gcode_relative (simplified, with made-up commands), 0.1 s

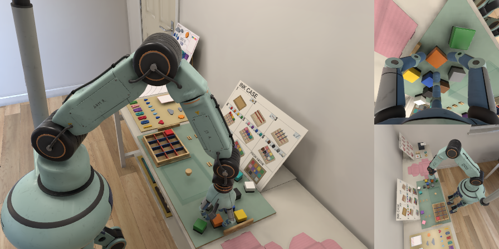R 384 -257 43, 0 0 -100, -18 98 0, 51, tips 0 -34 146, 29 16 146, -29 16 146. Base. Camera 12 -705 836, 38 71 -59, 90 -44 4

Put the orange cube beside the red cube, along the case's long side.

G91 G1 X-0.1 Y0.0 Z-1.3 A0.0 B0.0 C0.0 S42.5
